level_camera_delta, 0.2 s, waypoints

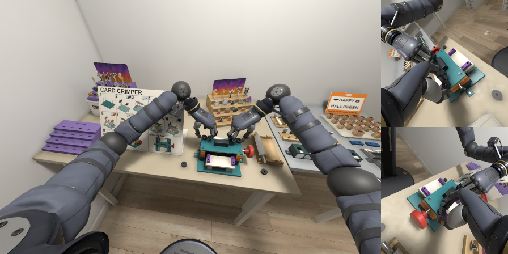R 209 410 374, 0 100 0, -98 0 -21, 25, tips 18 27 124, 24 68 125, 6 66 124, -9 40 61, -21 39 55. L 61 411 392, 0 100 0, -96 0 29, 27, tips 15 -26 124, 24 -67 125, 6 -68 125, -10 -40 64, -21 -38 58. Base. Camera 523, 0 67 74, 100 0 0

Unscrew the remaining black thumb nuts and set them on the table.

R501500499500556500502t500500500i500500500m500501500r500500500l501500500 L500500500500537499494t500497500i500502500m500504500r500499501l500500501 B500500500
